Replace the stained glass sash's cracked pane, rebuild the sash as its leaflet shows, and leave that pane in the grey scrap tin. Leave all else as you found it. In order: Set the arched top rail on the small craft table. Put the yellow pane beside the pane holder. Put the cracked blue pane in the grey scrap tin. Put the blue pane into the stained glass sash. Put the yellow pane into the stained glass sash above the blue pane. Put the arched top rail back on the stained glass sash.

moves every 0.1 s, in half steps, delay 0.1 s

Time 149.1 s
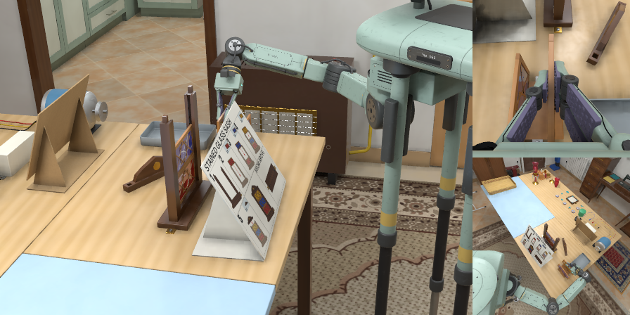C527 R481734776482570431403500526006e577710793

hold
hold
hold
R500510500
R498522501
R498528501
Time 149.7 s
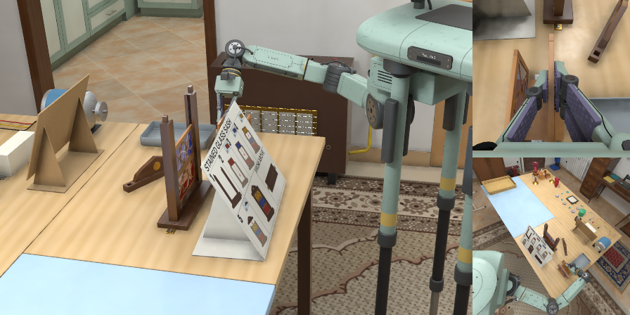C527 R481737776482571432403500526006e577711793

R500524500
R500522500
R500522500502500499500
R500520500
R500516500
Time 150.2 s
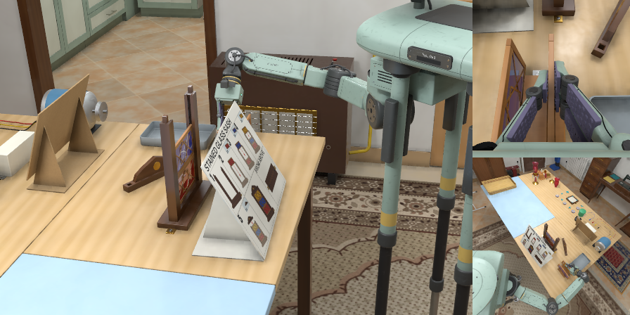C527 R481743776482571432403500526006e577714793

R500510500
R500504500500502500519
hold
R501500502500500500500
hold
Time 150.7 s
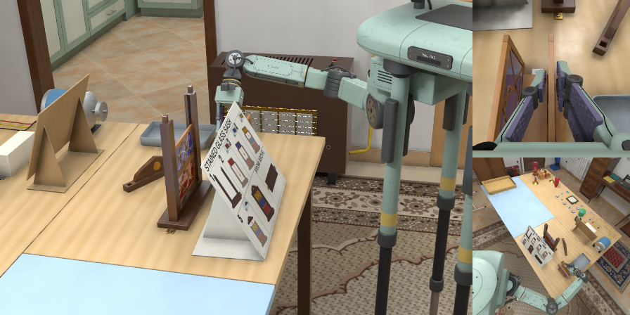C527 R481745776481571432404500526018e578716793

hold
hold
hold
hold
hold
R500478500
